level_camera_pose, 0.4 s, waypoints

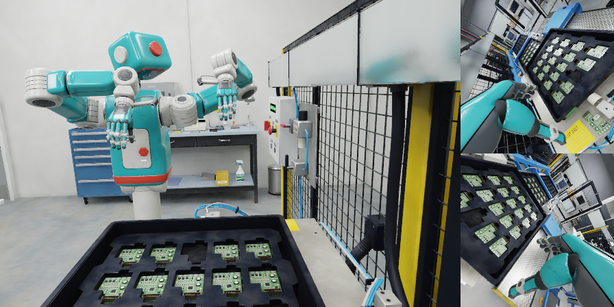R -251 120 738, 0 100 0, 2 0 -100, 63, tips 10 -8 81, 14 69 82, 3 70 83, -8 70 80, -19 69 68. L -21 71 821, 0 100 0, -2 0 100, 63, tips 10 8 81, 14 -69 82, 3 -70 83, -8 -70 80, -19 -69 68. Camera 389, -1 21 98, 100 3 0
R437530434500600500502500400063t500500500i500500500m500500500r500500500l500500500 L495518455500600500498500600063t500500500i500500500m500500500r500500500l500500500

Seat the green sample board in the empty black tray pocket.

L495518455500600500498500600056i497500500m500529490r500528496l501516505
